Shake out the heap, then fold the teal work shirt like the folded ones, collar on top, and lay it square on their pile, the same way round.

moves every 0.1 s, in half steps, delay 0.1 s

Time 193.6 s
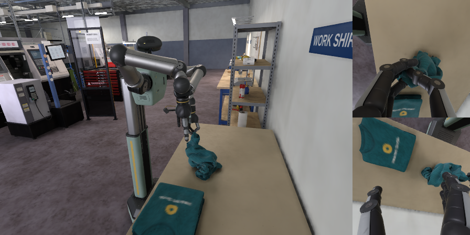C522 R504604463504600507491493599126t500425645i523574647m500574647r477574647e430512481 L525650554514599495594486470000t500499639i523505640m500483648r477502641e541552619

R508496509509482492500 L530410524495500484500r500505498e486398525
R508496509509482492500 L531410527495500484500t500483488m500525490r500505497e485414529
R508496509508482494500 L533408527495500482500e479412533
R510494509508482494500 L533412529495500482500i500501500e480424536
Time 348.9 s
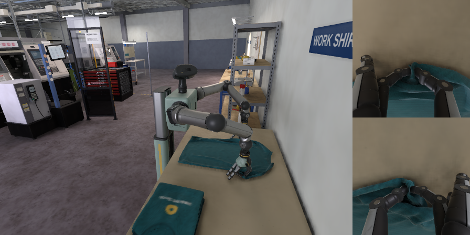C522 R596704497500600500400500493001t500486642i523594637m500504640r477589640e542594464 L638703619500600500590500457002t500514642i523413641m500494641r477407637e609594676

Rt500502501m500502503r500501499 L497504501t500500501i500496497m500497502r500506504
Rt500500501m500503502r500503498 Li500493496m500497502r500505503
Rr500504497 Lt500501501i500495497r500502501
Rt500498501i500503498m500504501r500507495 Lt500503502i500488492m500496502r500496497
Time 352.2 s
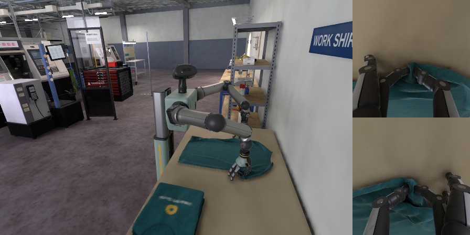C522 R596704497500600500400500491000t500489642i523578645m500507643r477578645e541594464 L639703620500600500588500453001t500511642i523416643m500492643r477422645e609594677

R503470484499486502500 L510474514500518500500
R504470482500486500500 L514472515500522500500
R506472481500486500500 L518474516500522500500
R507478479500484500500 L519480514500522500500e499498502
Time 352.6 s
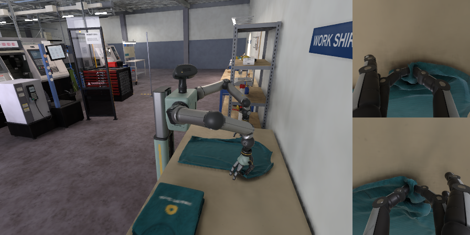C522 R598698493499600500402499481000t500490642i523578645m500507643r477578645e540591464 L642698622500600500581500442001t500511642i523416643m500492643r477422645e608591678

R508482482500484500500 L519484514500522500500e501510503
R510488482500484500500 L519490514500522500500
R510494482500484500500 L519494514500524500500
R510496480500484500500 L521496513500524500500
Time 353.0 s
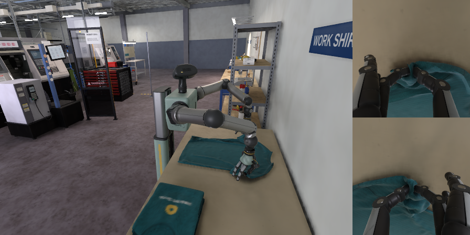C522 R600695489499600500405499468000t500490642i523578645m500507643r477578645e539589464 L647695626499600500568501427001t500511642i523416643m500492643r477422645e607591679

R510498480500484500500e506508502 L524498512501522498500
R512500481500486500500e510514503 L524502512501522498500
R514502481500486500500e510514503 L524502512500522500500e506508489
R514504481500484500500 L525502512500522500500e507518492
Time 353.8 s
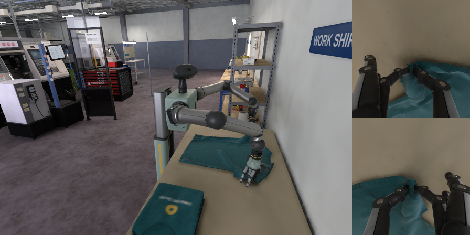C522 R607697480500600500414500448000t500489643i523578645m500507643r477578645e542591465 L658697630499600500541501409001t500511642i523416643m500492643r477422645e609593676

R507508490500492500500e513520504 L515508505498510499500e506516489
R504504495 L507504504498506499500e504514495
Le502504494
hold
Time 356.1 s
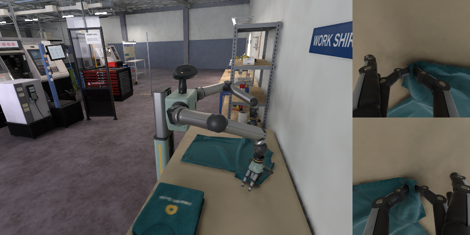C522 R609701478499600500417500444005t500486643i523590639m500509643r477590639e544596466 L661699631499600500535500406001t500511642i523416643m500492643r477422645e610595675

Rt500491502i500506494m500509502
Rt500497501
R496498501i500504496m500499500
R487494494i500504496
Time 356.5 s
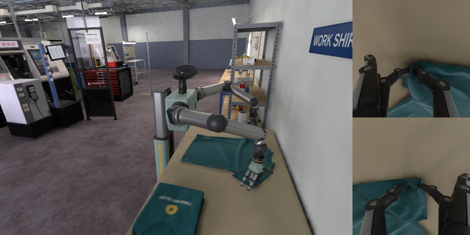C522 R609701478499600500417500444037t500472645i523599633m500527647r477602629e544596466 L661699631499600500535500406001t500511642i523416643m500492643r477422645e610595675

R479490487i500504496
R475482486
R475474486
R479462487
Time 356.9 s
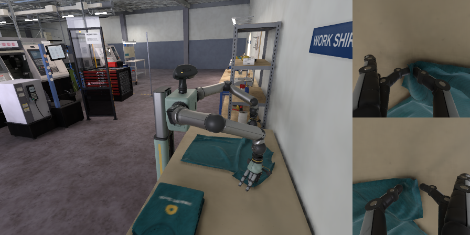C522 R605698476500600500417500444036t500472645i523598633m500526647r477603629e538594462 L661699631499600500535500406001t500511642i523416643m500492643r477422645e610595675

R482456492i500504496
R490470497
hold
hold
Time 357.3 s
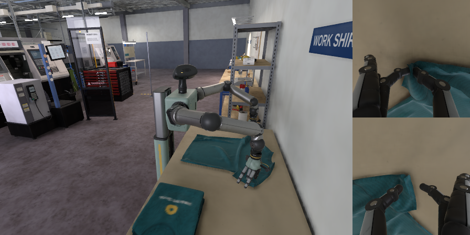C522 R602691474500600500417500444036t500472645i523598633m500526647r477603629e535591461 L661699631500600500535500406001t500511642i523416643m500492643r477422645e610595675

Ri500504496
Ri500506494
R495486503500502500500t500497500m500503500
R488468505501510498500t500495500m500504500
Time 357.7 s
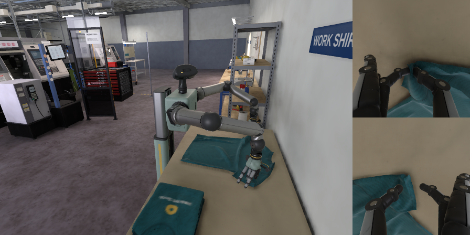C522 R603691474499600500417500444036t500472645i523598633m500526647r477603629e535591461 L661699631499600500535500406001t500511642i523416643m500492643r477422645e610595675

R480446510501518498500i500504496m500504500
R472426516501524498500
R466416521501528498500e466456495
R462416526501530498500e464444501
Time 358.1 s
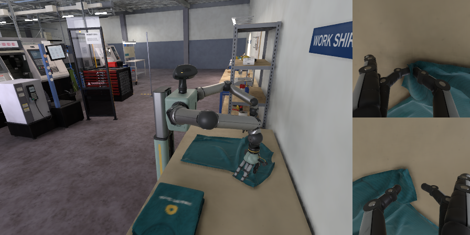C522 R599680476501600500411501455044t500468645i523599633m500530647r477603629e529587459 L661699631499600500535500406001t500511642i523416643m500492643r477422645e610595675

R459420529501530498500e463444505
R456422532501532498500i500504496e461452504
R453426535503532499500e460452506
R452428539503530499500e460448513
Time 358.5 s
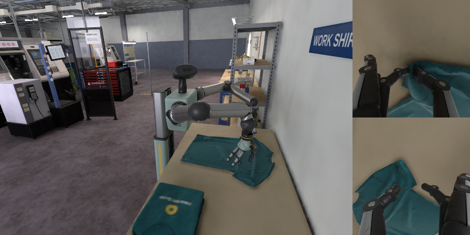C522 R591663482504600500403504477045t500468645i523598633m500530647r477603629e519576459 L661699631499600500535500406001t500511642i523416643m500492643r477422645e610594674

R450430545501530498500i500504496e462452515
R448434551501530498500e465462512
R446438552500528500500e465458516
R445444554500526500500i500504496e467462517
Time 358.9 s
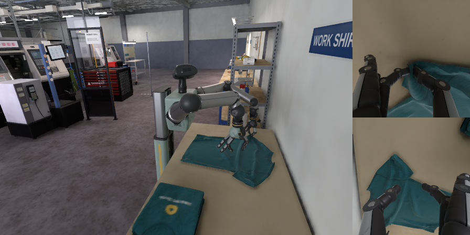C522 R578646493506600499400506503045t500468645i523598633m500530647r477603629e507563462 L661699631499600500535500406001t500511642i523416643m500492643r477422645e610594674

R445448560503528499500e470472514
R445450562503528499500i500506494e475476513
R449458555502522501500
R459470544502516501500
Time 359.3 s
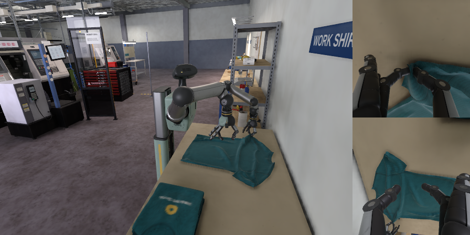C522 R568636503507600498403507522045t500468645i523598633m500530647r477603629e501559464 L661699631499600500535500406001t500511642i523416643m500492643r477422645e610594674

R474482528502512501500i500504496
R489492513
hold
hold
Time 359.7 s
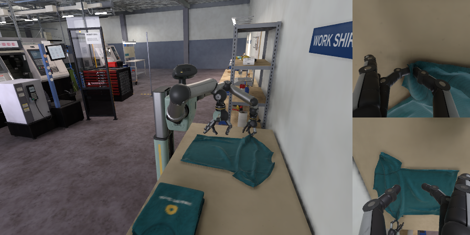C522 R562632510507600498405508531045t500468645i523599633m500530647r477603629e498557465 L661699631499600500535500406001t500511642i523416643m500492643r477422645e610595674

hold
Ri500504496 L491502501
L485506501
L483508501
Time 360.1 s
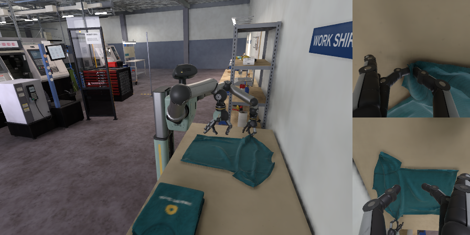C522 R562632510507600498405507531045t500468645i523598633m500530647r477603629e498557465 L661699631499600500535500406001t500511642i523416643m500492643r477422645e610595675

L483508501i500495497
Ri500504496 Lt500484491i500492495m500525485r500494497
Lt500502499i500487491m500502498r500484491
L497498501t500515502i500485488m500484503r500483490
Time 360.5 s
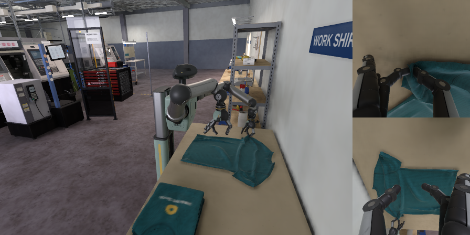C522 R562632510507600498405507531045t500468645i523598633m500530647r477603629e498557465 L658701631500600500534500406001t500511642i523412641m500492643r477420644e610595676

Lt500517502m500481503r500487491
Ri500504496 Lt500517503m500480504r500488491
Ri500506494 Lt500508502i500493494m500491502
Lt500503501i500493494m500498501
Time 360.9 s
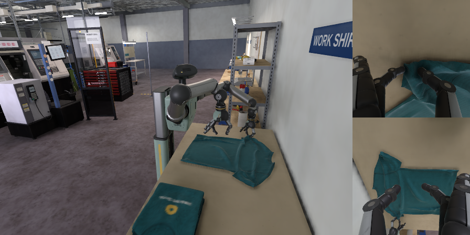C522 R562632510507600498405507531045t500468645i523598633m500530647r477603629e498557465 L658701631499600500534500406030t500525644i523403634m500476646r477404634e609595676

Lm500501500r500497498
Ri500504496 Li500498498
hold
hold
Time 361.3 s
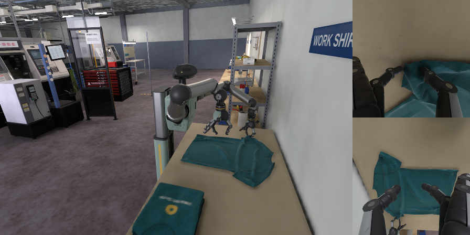C522 R562632510507600498405507531045t500468645i523599632m500530647r477603629e498557465 L658701631499600500534500406036t500528645i523398629m500474647r477397629e609595676

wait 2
Ri500504496 L497498501
L494496511
L491492522
L488486530
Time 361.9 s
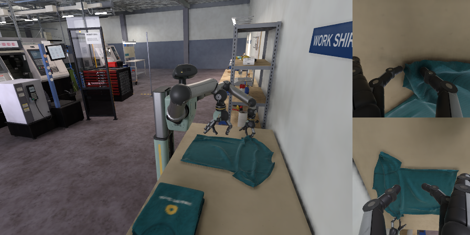C522 R562632510507600498405507531045t500468645i523598633m500530647r477603629e498557465 L657700633499600500535500406036t500528645i523398629m500474647r477398630e609595679

Ri500504496 L488478532
L490464526
L490456518
L495468509
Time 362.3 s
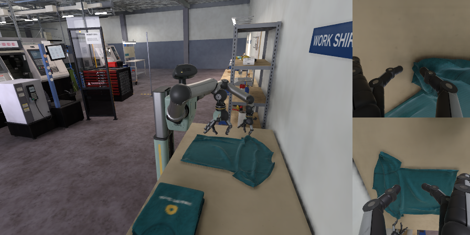C522 R562632510507600498405507531045t500468645i523598633m500530647r477603629e498557465 L655694639500600499534500406036t500528645i523398629m500474647r477398630e605592685

Ri500504496
R498500499
hold
Rt500503500i500505496m500498500 L496496501
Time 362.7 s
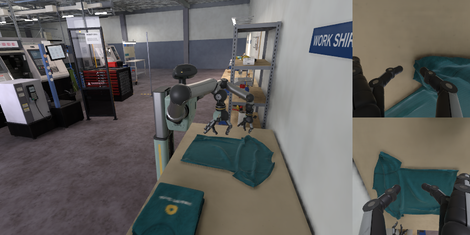C522 R562632510507600498405507531045t500468645i523598633m500530647r477603629e498557465 L655692639499600500534500406036t500528645i523398629m500474647r477398630e605591685

R504498499498504499500t500504499m500495499r500499501 L494486500500494500500
R513498498498510499500t500502500m500498500r500500501 L489472501500486500500
R524500497500516500500t500501500i500503497 L483460501500478500500
R533502496500520500500 L477450499500470500500
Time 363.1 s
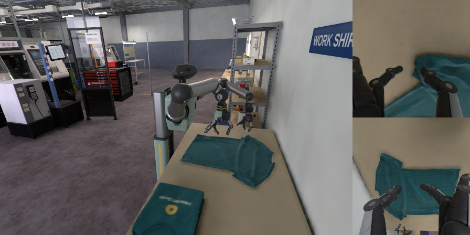C522 R564632509507600497407507535040t500470645i523601631m500527647r477603629e500556466 L653689639499600500541500409036t500528645i523398629m500474647r477398630e604590686

R535504496500522500500i500502498 L476444497502468501500
R532504498500520500500i500503497r500501499 L473448493502468501500
R533502496501522498500e529490515 L470450490500468500500e490474505
R534504498501522498500e528488517 L468452490500468500500e487466500
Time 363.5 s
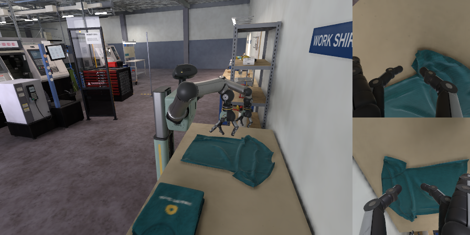C522 R572633508505600496414507550040t500470645i523600631m500528647r477601631e507555468 L648677638500600500562500422036t500528645i523398629m500474647r477398630e601586690

R532504500500520500500e529484522 L468458490500468500500e489464496
R532504500500522500500e526480525 L466464487500468500500e490468497
R534504500499522497500e527484521 L466470487502470501500e492478498
R532504500499522497500e532494517 L464474487501468503500e494486498
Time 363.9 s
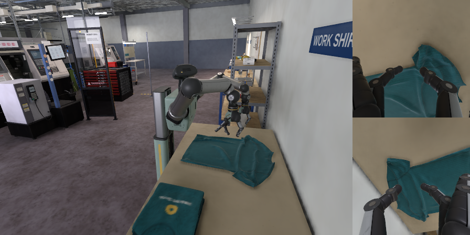C522 R580634508505600495423507564040t500470645i523600631m500528647r477601631e512551473 L642669635501600500580500439036t500528645i523398629m500474647r477398630e598579691

R531506501500520500500e534500513 L462478482499468502500e494484498
R531506501502520501500e534500513 L460480481500468500500e490478497
R531506501502520501500 L457480478500468500500e493480496
R530508503501520498500 L453482475500468500500e498488493
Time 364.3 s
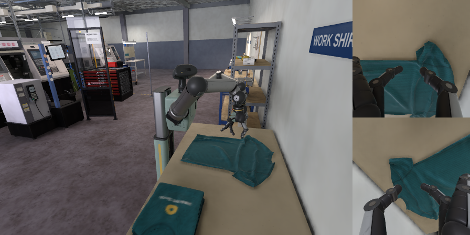C522 R589636509503600495436506577040t500470645i523600631m500528647r477601631e521550477 L632664631500600500593500464036t500528645i523398629m500474647r477398630e595574691

R532508506501520498500 L453484470500470500500e496476486
R532508506502520501500 L451482468500468500500e495470482
R532510506502520501500 L448484465499468502500e499480483
R532510506501520498500 L445486462499468502500e504488482
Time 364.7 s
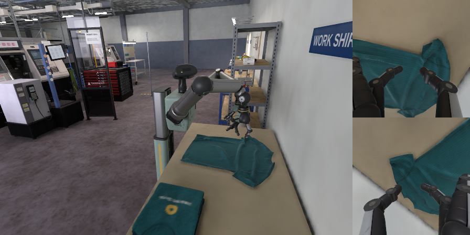C522 R596638510502600495449505586040t500470645i523600631m500528647r477601631e528551480 L622660623500600500599500487036t500528645i523398629m500474647r477398630e594569689

R529510507501520498500 L443488461500468500500e507490477
R530510510500520500500 L440488458500468500500e508486473
R530512510502520501500 L439490455499468502500e508486467
R530514512502520501500 L437492453499468502500
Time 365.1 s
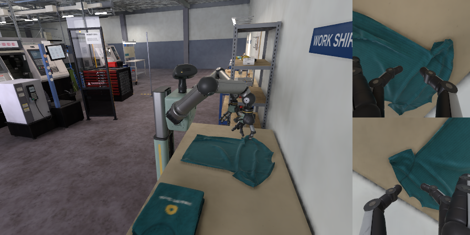C522 R604641512501600496463505593040t500470645i523600631m500528647r477601631e536552484 L610658614500600501599500512036t500528645i523398629m500474647r477398630e595566683

R530514512500520500500 L435494448500468500500
R528512511501520498500 L438494451500470500500
R522510509501516498500 L448496460499474502500
R515508507500510500500 L461498471497482501500
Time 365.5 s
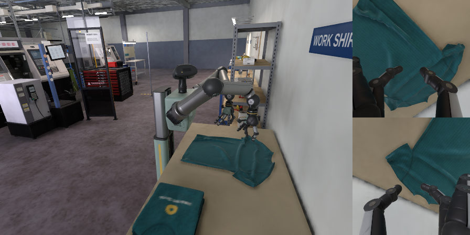C522 R610644514501600496477504597040t500470645i523600631m500528647r477601631e542555487 L597657603500600501594500534036t500528645i523398629m500474647r477398630e598563673

L480498485
R499500504500502500500 L492498498500498500500
R497498501
hold
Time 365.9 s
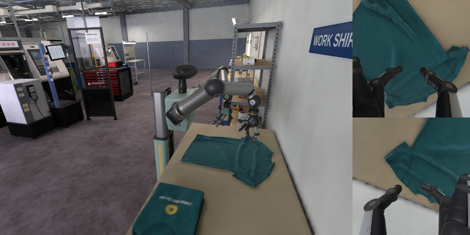C522 R611645515500600496479504598040t500470645i523600631m500528647r477601631e543556488 L594657601500600501593500537036t500528645i523398629m500474647r477398630e598562672

hold
hold
B499500503
B496500511
B492499523
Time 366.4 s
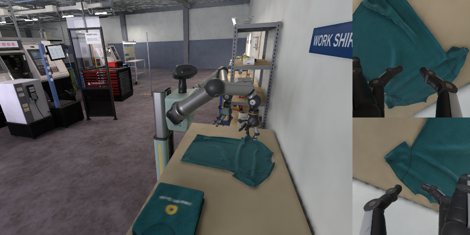C522 R612645516500600496478504598040t500470645i523600631m500528647r477601631e544556488 L594657602500600501592500538036t500528645i523398629m500474647r477398630e598562672

B487498536
B482498547
B479497556
B476497564
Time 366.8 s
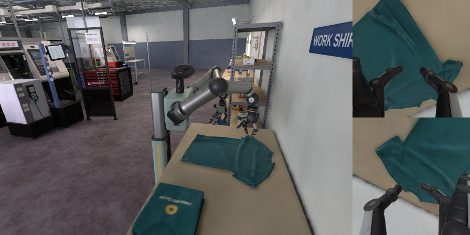C522 R614645531501600496467504594040t500470645i523600631m500528647r477601631e549555494 L586657615500600501587500549036t500528645i523398629m500474647r477398630e584562683

B474496570
B473496573
B473496575
B472496575
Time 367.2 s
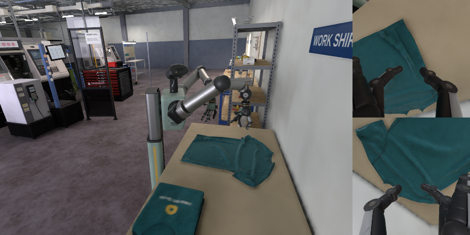C522 R614644560502600496447504585040t500470645i523600631m500528647r477601631e558555510 L569657636500600500575500566036t500528645i523398629m500474647r477398630e553562702

B473496573
B475496568
B477497561
B481498552
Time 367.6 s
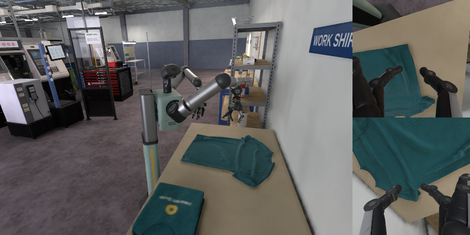C522 R606644591503600496429504570040t500470645i523600631m500528647r477601631e564556531 L544657654500600500557500582036t500528645i523398629m500474647r477398630e509563715

B485498543
B488498532
B493499519
hold
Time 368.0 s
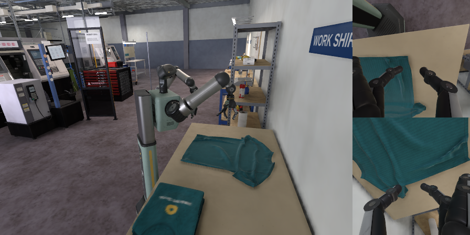C522 R601645603503600497422504563040t500470645i523600631m500528647r477601631e565556539 L533657660500600500549500587036t500528645i523398629m500474647r477398630e494563717

hold
R503502499 L501500498t500499500m500501500 B500500500
R510510503503504497500 L499506496
R518518510504508495500 L501514492501498498500
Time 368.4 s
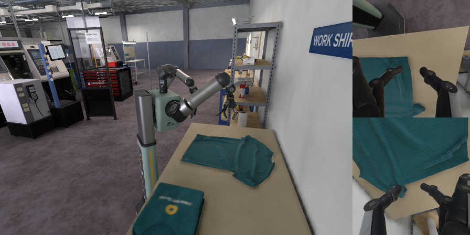C522 R602645604503600497422504562040t500470645i523600631m500528647r477601631e566556540 L533657660500600500548500588036t500528645i523398629m500474647r477398630e492563717

R532532517507512492500 L507526485503496499500
R548546521509514490500 L512534483503494499500
R554550521510514488500 L514538481
R553550523510516488500 L512538481501496498500
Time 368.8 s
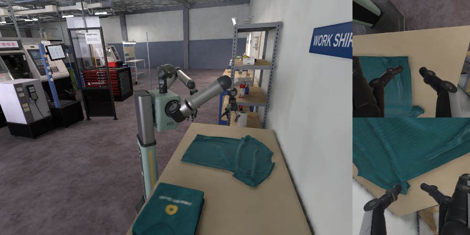C522 R612655609510599503430505571040t500470645i523600631m500528647r477601631e571563542 L536665656500600502545498589034t500527645i523398629m500475647r477398630e499566714

R551548525510516488500 L512536483503494499500
R549548524511516487500 L510536482503494499500
R549548524511516487500e517536520 L510536482501494498500
R551548525511516487500e517538524 L512536483501496498500e532516479
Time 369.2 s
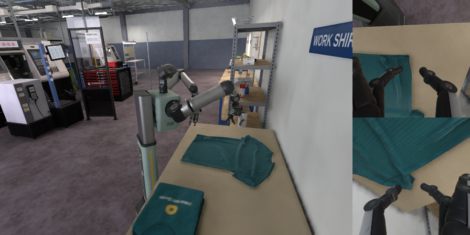C522 R622665614518598507438505579040t500470645i523600631m500528647r477601631e574570545 L538672653501600503542497591034t500527645i523398629m500475647r477398630e506569710

R551548525510514488500e517542524 L512536483503496499500
R551548525510514488500e516544524 L512536483503494499500
R551550525511516487500e515548526 L512536483501494498500
R551548525511516487500e514550528 L510536482501496498500
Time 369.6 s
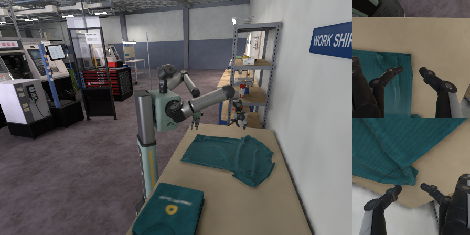C522 R634676619527596512448504586040t500470645i523600631m500528647r477601631e578578550 L542681650501600505538495592034t500527645i523398629m500475647r477398630e513573705

R549548524510516488500e511550531 L512536483503496497500
R549548524510516488500e509552532 L512536483503496497500
R540538519509512490500e506542527 L509528486501496498500
R527524515507508492500e504532520 L505518491500496500500
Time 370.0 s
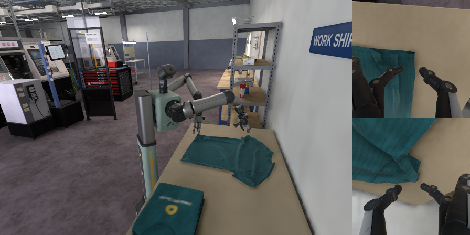C522 R647688625537592515460501592040t500470645i523600631m500528647r477601631e580590558 L545689646502600506534493594034t500527645i523398629m500475647r477398630e521579699

R512510508504504495500 L499508496
hold
hold
hold
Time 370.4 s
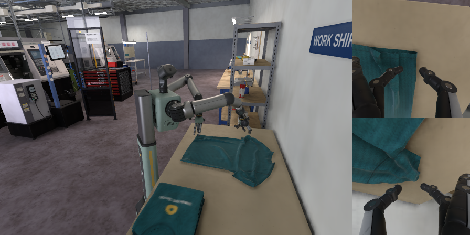C522 R649690626539591516462500593040t500470645i523600631m500528647r477601631e581592559 L545691645502600507533493594034t500527645i523398629m500475647r477398630e522580699

R498498499 L500500500
hold
R498502499 L498502499
R500510500 L497508501
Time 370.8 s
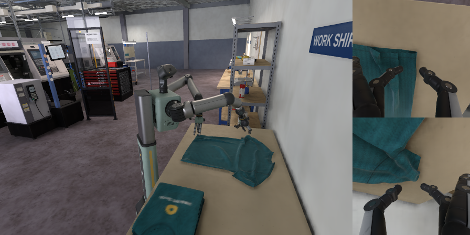C522 R649690626539591516462500593040t500470645i523600631m500528647r477601631e581593558 L545691645502600507533493594034t500527645i523398629m500475647r477398630e522580699

R503520503 L499518502
R507530504e503540516 L501528503
R507536504e503546516 L501534503
R508536502 L503534503
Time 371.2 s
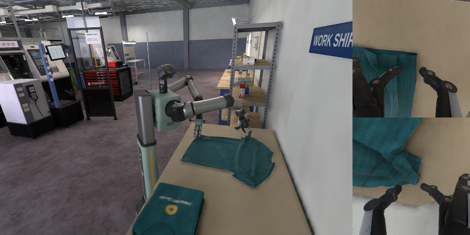C522 R650695627539591516462500592040t500470645i523600631m500528647r477601631e581597560 L546696646502600507533493594034t500527645i523398629m500475647r477398630e523583699

R507528504 L501528503
R503522503 L499520502
R499514502 L499512502
hold
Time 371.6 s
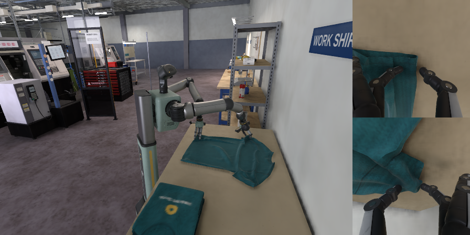C522 R652702628539591516462500592040t500470645i523600631m500528647r477601631e581603563 L546702646502600507533493594034t500527645i523398629m500475647r477398630e524588698

L498500499
hold
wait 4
L496498501
hold
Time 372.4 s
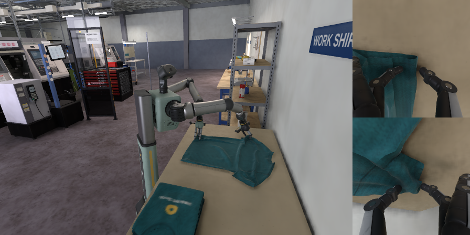C522 R652702628539591516462500592040t500470645i523600631m500528647r477601631e581604563 L546702647502600507534493594034t500527645i523398629m500475647r477398630e525589699

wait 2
L500500500
R498500499 L500502500
R498502499 L498504499
R498504499
